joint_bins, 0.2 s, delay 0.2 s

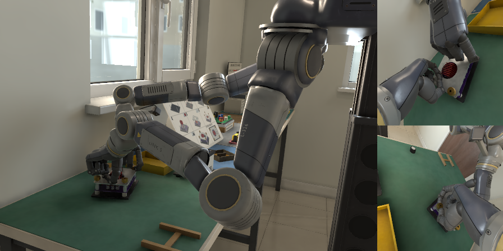R joints -17 71 -60 18 93 -87 -102, 512 105 44, 0 0 -100, -65 76 0, 0, tips 12 36 106, 25 58 108, 7 44 71, -10 40 63, -21 39 57. L joints 68 37 -80 98 36 -59 0, 522 215 38, 11 -3 -99, -94 33 -11, 0, tips 18 -41 103, 21 -50 106, 7 -45 63, -10 -43 56, -22 -42 51. Torso joints 536. Base. Camera 6 882 386, 38 -90 -21, -92 -40 5

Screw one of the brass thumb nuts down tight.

128 128 128 128 128 128 128 0 130 128 127 128 128 128 128 128 128 128 128 128 128 128 128 128 128 128 128 128 128 128 0 128 128 128 128 128 128 128 128 128 128 128 128 128 128 128 128 128 128 128
